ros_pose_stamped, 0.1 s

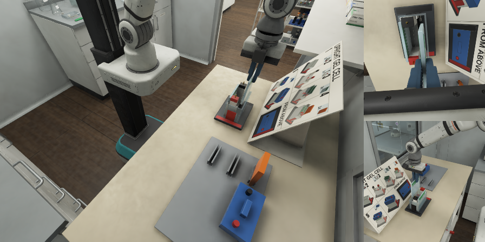R 576 -16 203, 0 -1 -100, 100 -2 0, 6. Base. Camera 619 -564 550, -33 56 -76, 86 51 0
pose: {position: {x: 0.5760, y: -0.0164, z: 0.2028}, orientation: {x: 0.714, y: 0.700, z: -0.003, w: 0.006}}
gripper: {position: 0.0060}
base: {forward: 0.0000, left: 0.0000, turn_left: 0.000}

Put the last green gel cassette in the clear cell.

pose: {position: {x: 0.5691, y: -0.0091, z: 0.1971}, orientation: {x: 0.714, y: 0.700, z: -0.003, w: 0.003}}
gripper: {position: 0.0000}
base: {forward: -0.0001, left: 0.0000, turn_left: 0.000}
